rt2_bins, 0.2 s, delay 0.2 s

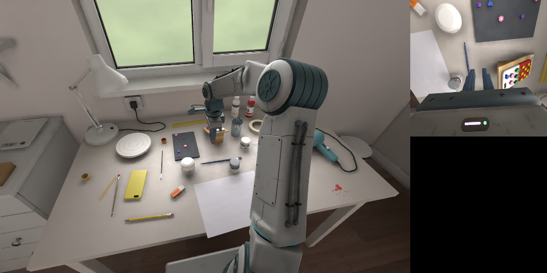R 586 -15 877, 0 0 -100, 100 0 0, 16. Base. Head -11 42. Camera 5 134 1421, 72 -14 -67, -20 -98 0

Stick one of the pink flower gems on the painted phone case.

0 146 153 106 128 128 128 209 128 128 128 128 128
